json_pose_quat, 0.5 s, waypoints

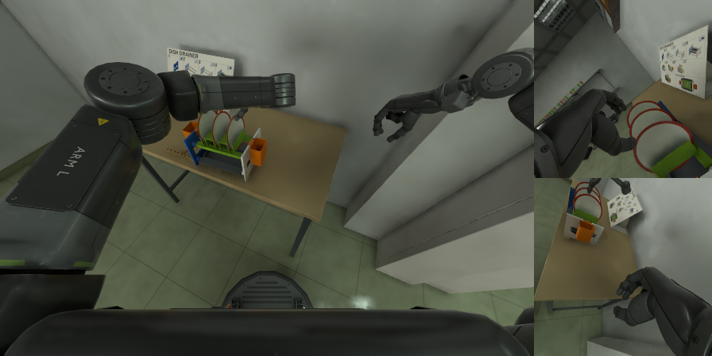R 481 -337 294, 1 0 -100, 82 58 1, 20, tips 14 29 125, 24 64 125, 6 64 125, -10 40 66, -22 39 60. L 610 124 288, 22 47 -86, -44 -74 -52, 54, tips 15 -12 124, 23 -82 125, 6 -82 125, -10 -40 66, -22 -39 60. Base. Head 0 52. Camera 83 -3 627, 59 0 -81, 0 -100 0
{"right": {"position": [0.481, -0.337, 0.294], "rotation": [0.002, 0.459, 0.888, 0.003], "gripper": 0.020, "thumb": [0.014, 0.029, 0.125], "index": [0.024, 0.064, 0.125], "middle": [0.006, 0.064, 0.125], "ring": [-0.010, 0.040, 0.066], "little": [-0.022, 0.039, 0.060]}, "left": {"position": [0.610, 0.124, 0.288], "rotation": [0.265, -0.931, 0.248, -0.046], "gripper": 0.054, "thumb": [0.015, -0.012, 0.124], "index": [0.023, -0.082, 0.125], "middle": [0.006, -0.082, 0.125], "ring": [-0.010, -0.040, 0.066], "little": [-0.022, -0.039, 0.060]}, "base": [0.000, 0.000, 0.000], "head": [0.001, 0.906]}

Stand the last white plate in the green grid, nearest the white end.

{"right": {"position": [0.480, -0.337, 0.294], "rotation": [0.002, 0.459, 0.888, 0.002], "thumb": [0.015, 0.029, 0.125], "index": [0.024, 0.064, 0.126], "little": [-0.021, 0.039, 0.060]}, "left": {"position": [0.581, 0.173, 0.289], "rotation": [0.217, -0.876, 0.428, -0.037], "gripper": 0.060, "thumb": [0.015, -0.009, 0.124], "index": [0.023, -0.084, 0.125], "middle": [0.006, -0.084, 0.125], "little": [-0.021, -0.039, 0.060]}, "head": [-0.001, 0.904]}
